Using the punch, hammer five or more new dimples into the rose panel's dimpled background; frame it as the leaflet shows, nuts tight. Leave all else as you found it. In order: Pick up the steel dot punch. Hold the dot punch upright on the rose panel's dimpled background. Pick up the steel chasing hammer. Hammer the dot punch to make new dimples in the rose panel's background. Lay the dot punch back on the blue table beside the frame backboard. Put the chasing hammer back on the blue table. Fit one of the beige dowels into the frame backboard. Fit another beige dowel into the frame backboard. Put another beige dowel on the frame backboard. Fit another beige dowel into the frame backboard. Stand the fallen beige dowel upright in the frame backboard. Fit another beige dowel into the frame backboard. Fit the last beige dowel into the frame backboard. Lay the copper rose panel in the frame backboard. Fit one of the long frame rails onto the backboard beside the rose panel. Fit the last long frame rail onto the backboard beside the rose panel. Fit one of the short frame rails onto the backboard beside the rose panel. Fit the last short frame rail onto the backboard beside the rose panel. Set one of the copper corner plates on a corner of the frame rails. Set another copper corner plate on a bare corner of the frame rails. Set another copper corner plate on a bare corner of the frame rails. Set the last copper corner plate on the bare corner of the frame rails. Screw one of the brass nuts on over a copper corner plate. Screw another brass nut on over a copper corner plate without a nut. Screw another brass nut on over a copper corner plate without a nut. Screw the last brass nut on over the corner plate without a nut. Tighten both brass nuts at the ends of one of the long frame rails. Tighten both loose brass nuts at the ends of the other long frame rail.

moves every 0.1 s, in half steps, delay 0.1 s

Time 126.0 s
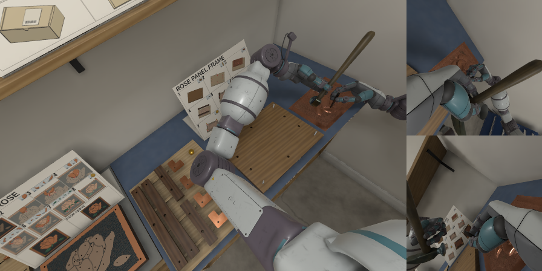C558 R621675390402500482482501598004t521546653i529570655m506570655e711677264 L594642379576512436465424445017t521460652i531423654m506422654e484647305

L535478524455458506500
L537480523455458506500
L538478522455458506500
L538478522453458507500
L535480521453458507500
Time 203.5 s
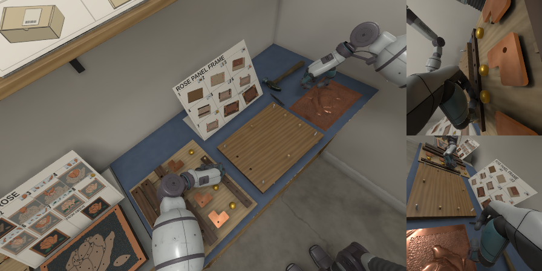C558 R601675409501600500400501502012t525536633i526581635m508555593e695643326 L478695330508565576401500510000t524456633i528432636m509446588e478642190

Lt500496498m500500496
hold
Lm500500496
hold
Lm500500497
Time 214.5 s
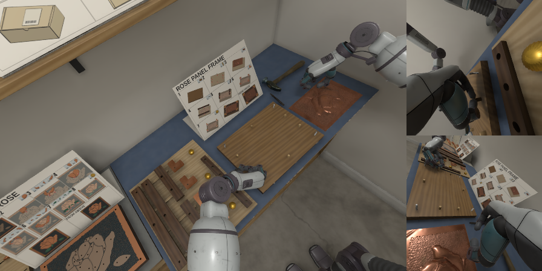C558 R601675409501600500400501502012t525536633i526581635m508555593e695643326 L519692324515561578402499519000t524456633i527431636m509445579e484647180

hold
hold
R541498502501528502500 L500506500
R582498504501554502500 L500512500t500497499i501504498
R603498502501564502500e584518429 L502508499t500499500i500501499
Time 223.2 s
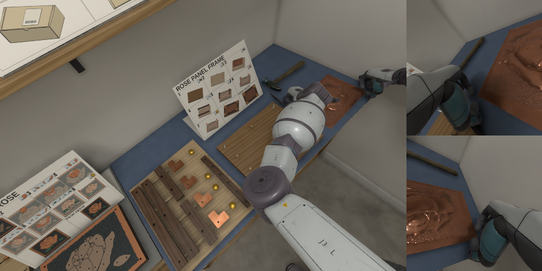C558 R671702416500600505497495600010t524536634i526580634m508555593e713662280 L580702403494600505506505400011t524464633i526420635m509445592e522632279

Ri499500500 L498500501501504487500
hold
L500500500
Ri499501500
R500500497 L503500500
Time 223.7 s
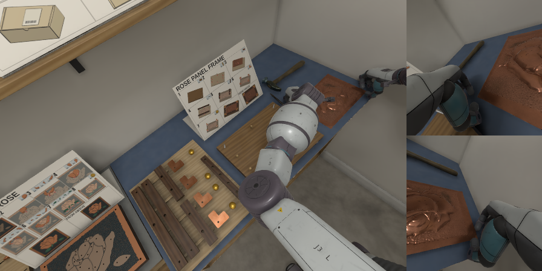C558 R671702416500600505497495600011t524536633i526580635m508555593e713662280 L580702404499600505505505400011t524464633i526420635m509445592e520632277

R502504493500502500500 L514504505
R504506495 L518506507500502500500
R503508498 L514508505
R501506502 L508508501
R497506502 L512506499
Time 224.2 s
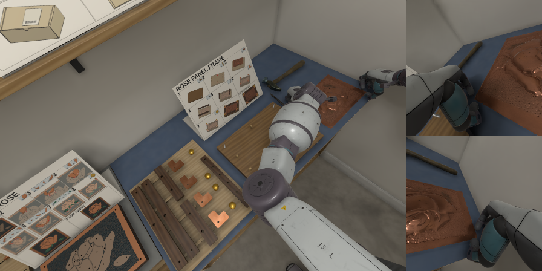C558 R672703416500600505497495600012t524535633i526581635m508555593e713662279 L583703405499600505504505400011t524464633i526420635m509445592e523633279

R494504505 L516504498
R490504507i500499500 L519504499
R490502507t501501500 L516502498t501501500
R494496502 L510496500i500499500
R496488501 L504488499e494492505
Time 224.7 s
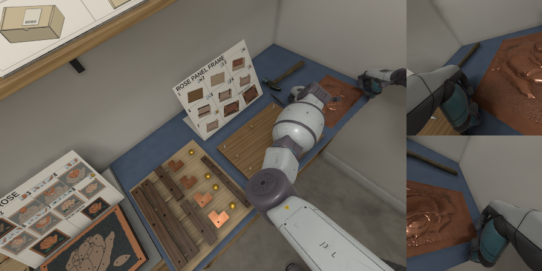C558 R670703417500600505498495600012t524536633i526581635m508555593e712662281 L586703404499600505504505400012t523464633i526420635m509445592e525633279

R497476500 L503476500
R497474500 L503472500t502500500
R498486497t501500500 L503482500
hold
R497500500 Li500501499
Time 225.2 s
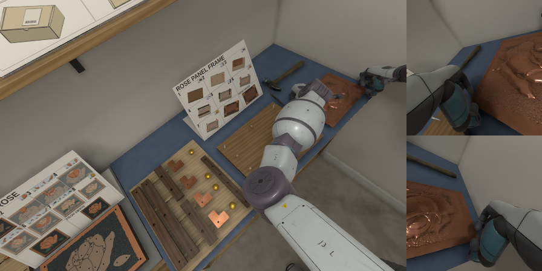C558 R670699417500600505498495600012t524536633i526581636m508555593e713662281 L586699404499600505504505400013t523465633i526419636m509445592e523632280

Lt503499500
hold
hold
R496482498 L503482500t503498500
R495456496i500498499 L500456500
R484440492 L489438495
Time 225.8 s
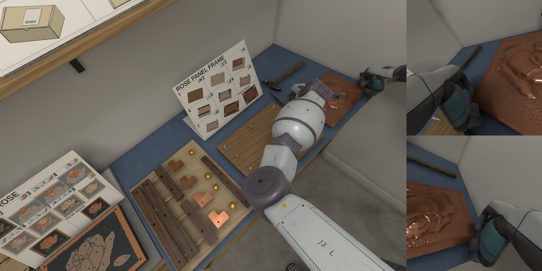C558 R670696417500600505498495600012t524536633i526581636m508555593e714661282 L586697404499600505504505400013t523466634i526419635m509445593e522630280

R468442484t501501500 L475440486t504498499
R447456475 L453454477t504497499e444484481
R428472466 L434470471e433486470
R414486461500502500500 L421484466500502500500i500501500e430490459
R410492459 L420490465e431494454
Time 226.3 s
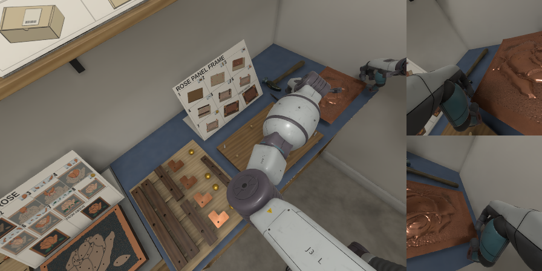C558 R659685411500600505498495600012t524536634i526581636m508555593e709663282 L574685399499600505504505400012t524464633i526419635m509445592e507627274

R411492456 L420490465i500502500e436492453
R414494457497500500500 L422494461499502498500t502498499e437492452
R414494457 L422492461e441490449
R414496454498502501500 L422494461e442490448
R415498448i500497498 L422496458i500500499e444488447
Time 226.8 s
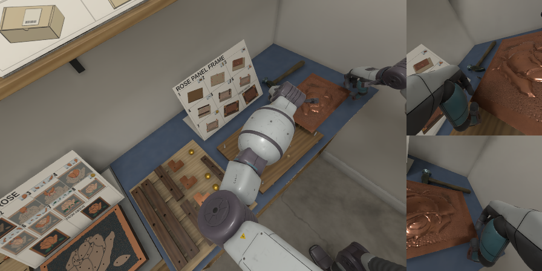C558 R636683400500600505500495600012t524536634i526581636m508555593e697669280 L551684389499600506502506400011t524464633i526420635m509445592e490625260

R417498447 L424496454499502498500
R418498446500500500500 L427496452t502499500
R420500445t501501499 L429498450
R422502441e457516482 L429502448e452484438
R424500439498500501500e459514481 L431500446500502500500
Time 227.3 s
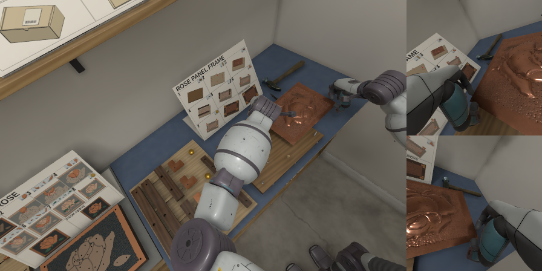C558 R616684386500600505501495600012t524536633i526581635m508555593e685674275 L531684376499600505501505400011t524463633i526420635m509445592e476622243

R425502438498502501500e455514476 L433500445t503500500
R426504436e453516473 L433502442
R427504434e454514471 L435502441500502500500i499500500
R427504434500500500500e454512471 L435504441t503500500
R432508441e473506490 L439506448
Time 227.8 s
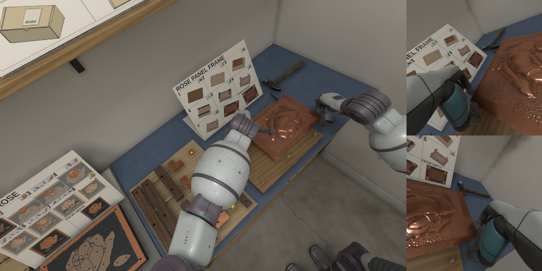C558 R597685370500600505503495600012t524535633i526581635m508555593e674678268 L512684361499600506499506400011t524464633i526419635m509445593e465616225

R439518448e496500508 L447516452499500498500
R458526464497500500500e501500504 L466526468
R477528482i501496499e498500494 L487528485
R490526493498500501500e500500490 L499524496
hold
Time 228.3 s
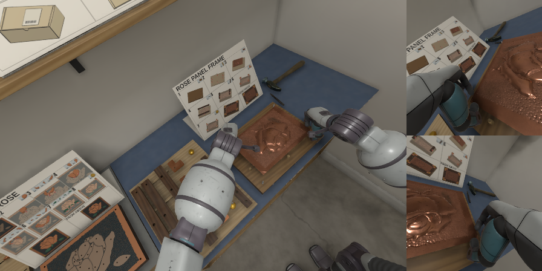C558 R586691360501600505504495600012t524535633i526581635m508555593e674678267 L501690352499600505498505400012t524465633i526419635m509445593e463616217

L504500499500500500500
hold
L504500499
Rt501502500
Ri501497498
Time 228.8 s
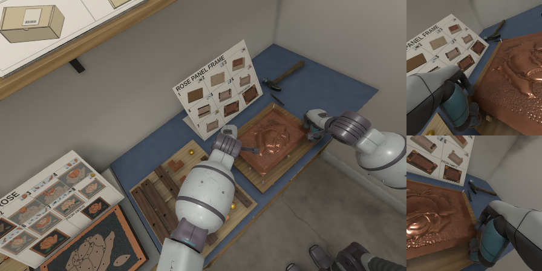C558 R586691360500600505504495600012t524535633i526581636m508555593e674678267 L501691352499600505498505400012t524465633i526419635m509445593e463616217

R496502498 L504500499
R495504496i500497498 L503502498
R494504495 L503504498
R495504496t501502499 L503502498
Lt503498500
hold
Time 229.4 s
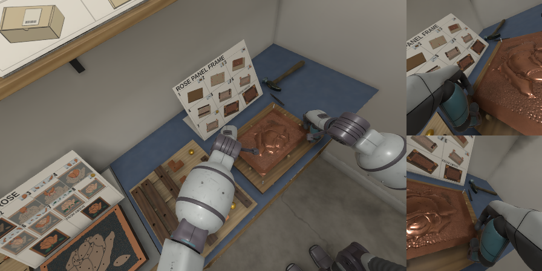C558 R586693360500600505504495600012t524536633i526581636m508555593e674678266 L501692351499600505498505400012t524465633i526419635m509445592e463616217

hold
R496500495 L504500499i500501499
R496502495 L504502499t502498499
R495508496 L504506499
R496514498i501496497 L503510500
R496518498t501503498 L503516500
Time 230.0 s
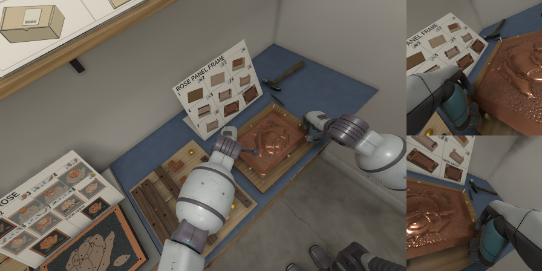C558 R586694360500600505504495600012t524536633i526581635m508555593e674678265 L501694351499600505498505400012t524464633i526419635m509445593e463617216

R496516498 L504516499
R496510498 L504510499
Ri501495498
Rt500502500i500498499m500500499 L504498502
Rt500503499i500497499m500500497
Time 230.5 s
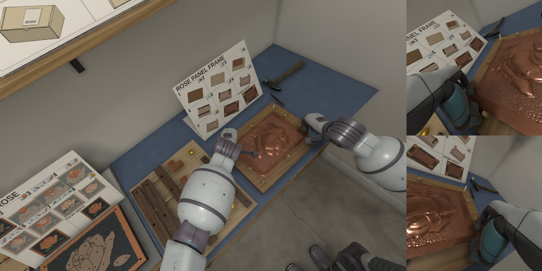C558 R586697360500600505504495600012t524536633i526582635m508555593e674678264 L501696351499600505498505400012t524464633i526419635m509445593e464618216

R499498498t501504499i501496499m500499496 Lt503499500
R503498498m500500496 L497498500
R510498500m500500496 L490496500
R516498501t500504499m500500496 L484496499
R518498501t500503499m500500496 L482498499i500501500
R518498501t500501500m500500496 L482498499t499499499i500500501
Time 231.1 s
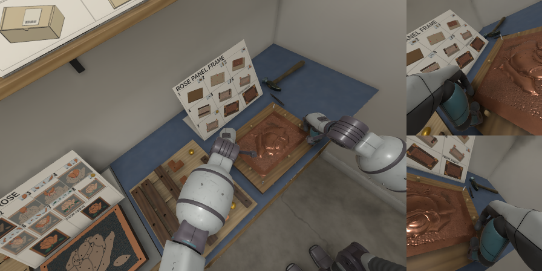C558 R588697360500600505503495600007t525539632i527578634m508554586e677678264 L499696351499600505498505400011t527464633i526420635m509445592e463617216

R517496500t499497501i499503501m500500507 L482498499t498501500
R512486499t499496501m500501508 L487488499m499500501
R506474501m500500508 L494474499
R498458501t500499500e495498521 L503456500
R493450500 L508448497t499500500
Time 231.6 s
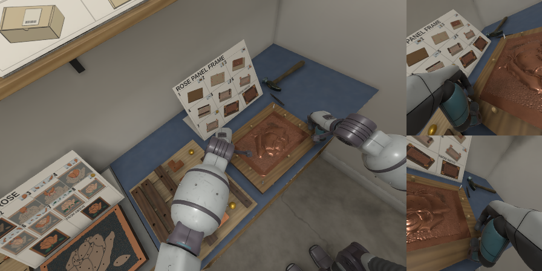C558 R591693360500600505503495600012t524535633i526581635m508554592e678677265 L495692351499600505498505400011t525464633i526420636m508445593e461614215

R494466499 L508452484
L507462472
L503480478
hold
hold
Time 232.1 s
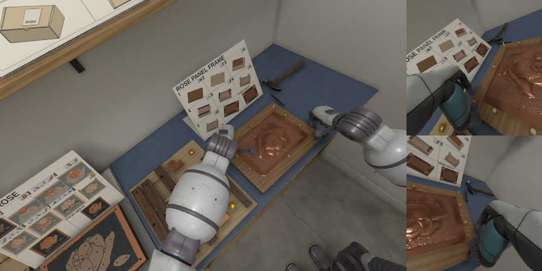C558 R590687360500600505503495600011t524536633i526581635m508554593e677677267 L497682346499600505499505400011t524464633i526420636m508445593e459611211

L500500503
hold
hold
hold
L500498500
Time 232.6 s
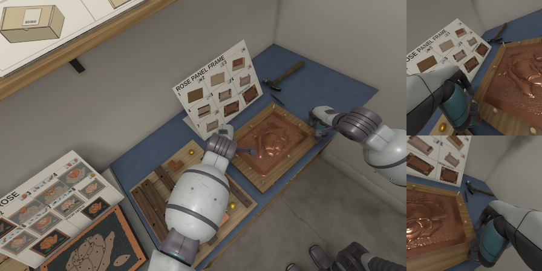C558 R590687360500600505503495600011t524536633i526581635m508554593e677677267 L497682347499600505498505400011t524464633i526420636m508445593e459611211

hold
hold
hold
Lt500501502i500498502
Lt500508509i499488512m500499513
Lt500525519i498471519m499487538
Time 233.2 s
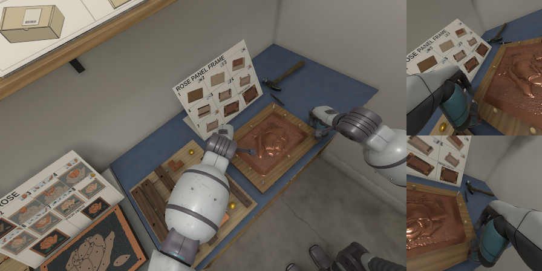C558 R590687360500600505503495600011t524536633i526581635m508554593e677677267 L497682347499600505498505400015t524467636i526416640m508446596e459611211

Lt500538517i502459514m498452556
Lt500539509i505467505m498429545
Lt498525500i505485500m499439521
Lt497511498i503494498m500472502
Lt498504499m500489499
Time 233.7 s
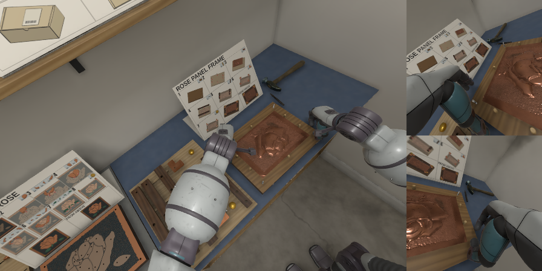C558 R590687360500600505503495600011t524536633i526581635m508554593e677677267 L497682347499600505498505400118t523512652i529373654m506374654e459611211

Lm500496500
hold
hold
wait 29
R501468509498492497500 L462480503495504504500t500494501i500498499m500502500
R503442520492484493500 L422460505489508508500t500490501i500501499m500505500e478448511
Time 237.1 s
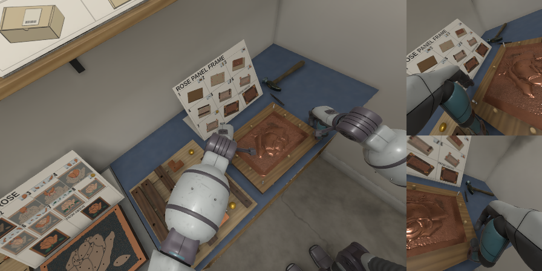C558 R591685360501600504501496600011t524536633i526581635m508554593e677677269 L495681346498600504497504400119t522512652i530376655m506370654e458610211

R504448539485470486500 L393454506485510511500t499488501i500504499m500508500e478436514
R507478554477456479500 L387468501483512510500t499489500i500505498m500510500
R509488563476446481500 L380470491481516509500t500489500i500504498m500511500
R510490565477444485500 L382472477482520506500t500489500i500505499m500511500
R512490563479442491500 L386478459484524502500t500489500i500507500m500511500
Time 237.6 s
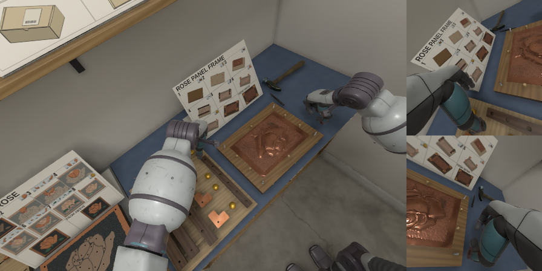C558 R593677373518598490463516591011t524536633i526581635m508554593e678669295 L464671344489599489484488402089t521494653i529385654m506385654e454596213

R513490565479440495500 L391484443486526501500t500489500i500510500m500511500
R514494564483440500500 L401492426488530497500t500489500i500511500m500511500e489478468
R516496565485440506500 L413500412490534493500t500490500i500511500m500511500e489484458
R517496564489440513500 L427508400496536488500t500498500i500511500m500511500e491494444
R517496564493442518500 L440516390502536486500t500499500i500505500m500505500e494502430
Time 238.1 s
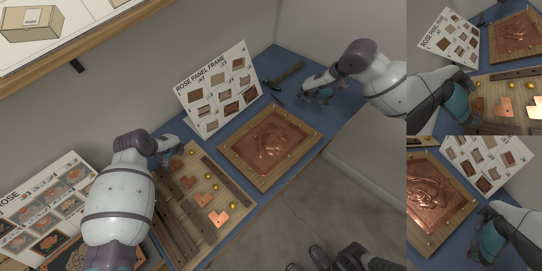C558 R597675390525596488420527554011t524536633i526581635m508554593e683657314 L439670323490598484455481413057t521479653i529401654m506403654e451591203

R517498564497442522500 L451522382507536485500t500499500i500505500m500504500e498504422
R520500565503444528500 L463528378509534486500i500503500e501504417
R522502563506448532500 L473534376515534487500t500499500i500502500m500501500e505504412
R520506555509454533500 L483542381519532486500t500495500i500504500m500503500e507506418
R512504533508472521500 L489550407515524489500t500501500i501500500m499500500e509510444
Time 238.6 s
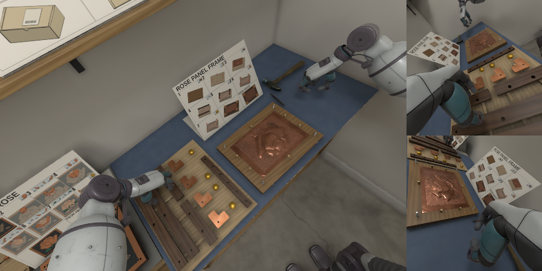C558 R601676407504600498400504507011t524536633i526581635m508554593e687651322 L429677291499600499428498431051t521478653i529406655m506407654e451592180

R504502512 L492554439508514494500t500497500i500502500m500501500e507514472
R500500503501498502500 L496536471t500501500i500499500m500499500
R500502500500500500500 L500516490499502498500
hold
hold
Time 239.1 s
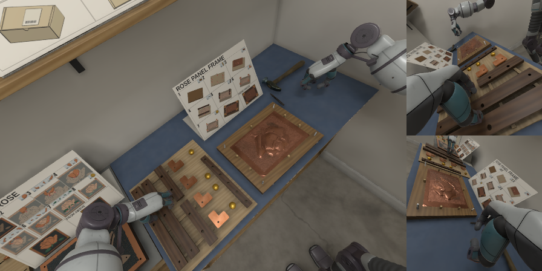C558 R602676409500600500400500502011t524536633i526581635m508554593e687650322 L428685283502600503424503436050t521477653i530407655m506407654e452594176

hold
L500502500
hold
L500504500
hold
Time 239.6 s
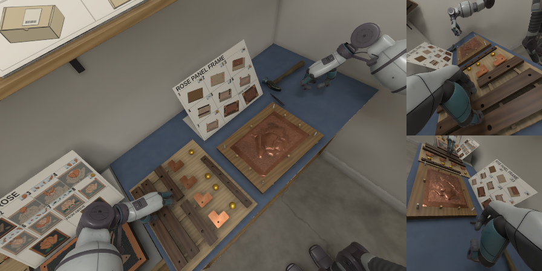C558 R602676408500600500400500503011t524536633i526581635m508554593e687650322 L428685283502600502424503436050t521478653i530407655m506407654e452594176

hold
hold
L514512499
L525526497
L520528497
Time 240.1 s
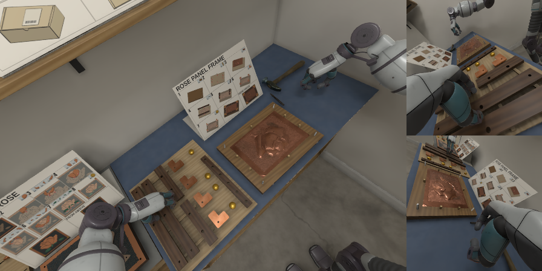C558 R602676408500600500400500503011t524536633i526581635m508554593e687650322 L431688283502600502424503436050t521478653i530407655m506407654e453595176

L508518497
L498508497
L491504494
L490502493
L492502493
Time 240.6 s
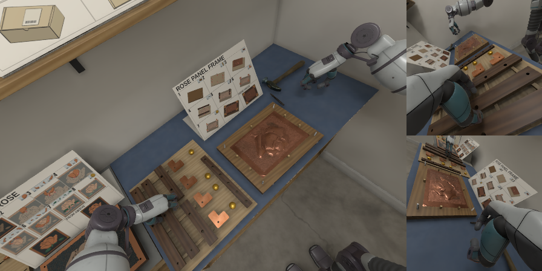C558 R602676408500600500400500503011t524536633i526581635m508554593e687650322 L431690282502600502424503436050t521477653i530407655m506407654e453596175

L498504497
L501508502
L502510503
L504510502
L504508502
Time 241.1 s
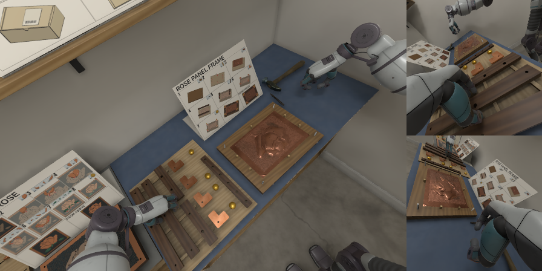C558 R602676408500600500400500503011t524536633i526581635m508554593e687650322 L431692282502600502424503436050t521477653i530407655m506407654e453597176

L501506502
hold
hold
Lt500498500i500502500m500502500
Lt500495500i500505500m500505500
hold
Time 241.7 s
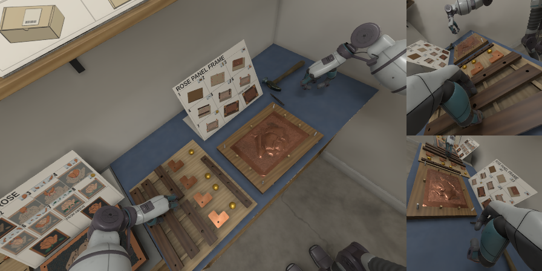C558 R602676408500600500400500503011t524536633i526581635m508554593e687650322 L431693282502600502424503436046t521476653i530409655m506409654e453597176

Lt499500500i500505500m500505500
Lt500502500i500505500m500505500
Li500505500m500505500
Li500505500m500505500
Li500505500m500505500
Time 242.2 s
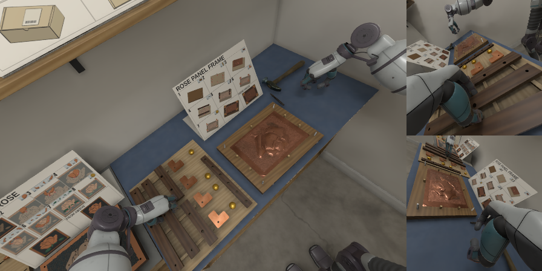C558 R602676408500600500400500503011t524536633i526581635m508554593e687650322 L431693282502600502424503436039t521476653i530416655m506416655e453597176

Li500505500m500505500
Lt500493499i500502499m500500499
Lt501484498i500505498m500502499
Lt502477496i500510497m500504498
Lt502478495i500513496m500507497
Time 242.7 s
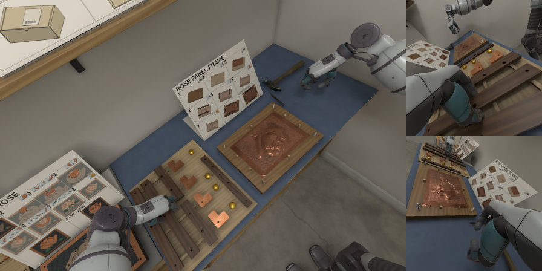C558 R602676408500600500400500503011t524536633i526581635m508554593e687650322 L431693282502600502424503436035t522473653i530418654m506418654e453597176

Lt501478495i500515496m500509497
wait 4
L500498500
hold
hold
hold
L500478500
L503456500
L510434507
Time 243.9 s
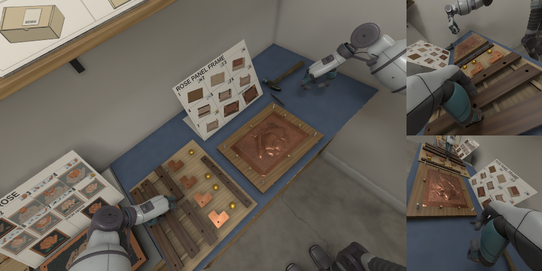C558 R601676408500600500400500503011t524536633i526581635m508554593e687650322 L431690282502600502424503436034t521473653i530418654m505418654e453595175

L524424519494500502500e492466496
L553436548481498504500e490476530
L583460576470494507500e490494567
L601482590467490512500e493508585
L598484594472486516500e496508590
